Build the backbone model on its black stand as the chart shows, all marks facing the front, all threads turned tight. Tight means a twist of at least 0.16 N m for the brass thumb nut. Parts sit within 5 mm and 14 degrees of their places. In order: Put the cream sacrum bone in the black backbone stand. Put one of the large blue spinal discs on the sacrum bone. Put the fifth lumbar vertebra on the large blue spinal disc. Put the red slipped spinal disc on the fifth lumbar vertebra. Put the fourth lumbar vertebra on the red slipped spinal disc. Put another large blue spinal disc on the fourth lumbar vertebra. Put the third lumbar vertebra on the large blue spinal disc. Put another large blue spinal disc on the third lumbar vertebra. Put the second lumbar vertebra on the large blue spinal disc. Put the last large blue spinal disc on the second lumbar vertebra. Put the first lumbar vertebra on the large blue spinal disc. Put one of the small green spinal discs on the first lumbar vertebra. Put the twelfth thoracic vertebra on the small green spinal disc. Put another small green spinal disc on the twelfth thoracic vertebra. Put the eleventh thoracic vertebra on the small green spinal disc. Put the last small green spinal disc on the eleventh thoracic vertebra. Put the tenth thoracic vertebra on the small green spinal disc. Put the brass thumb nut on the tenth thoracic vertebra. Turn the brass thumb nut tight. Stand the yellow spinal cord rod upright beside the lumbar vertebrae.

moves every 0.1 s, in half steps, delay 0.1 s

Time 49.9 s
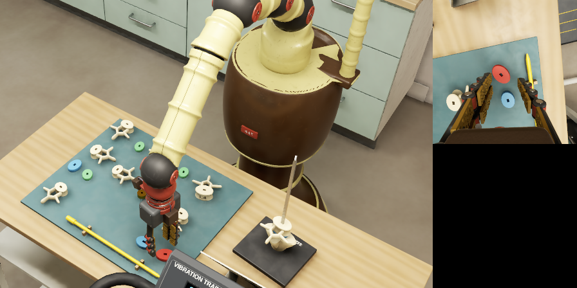C545 R483834493500600500433500426049e523704569

R505498503500468500500
R505498503501462498500
R505500503498460499500
R505502503498460499500
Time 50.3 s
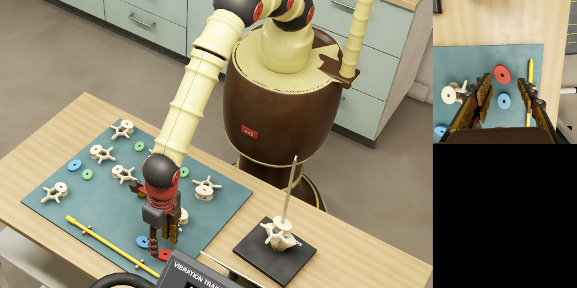C545 R483834493500600500448500414049e523704569

R507502504500460500500
R507504504500460500500
R505506503500464500500
R502506504500474500500
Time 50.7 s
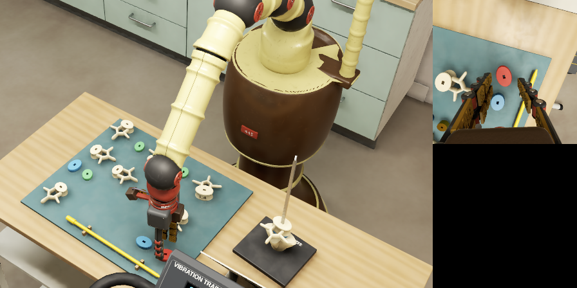C545 R485836494500600500475500403049e524704569

R501512503500484500500
R501526503
R501534503
R501532503498500499500
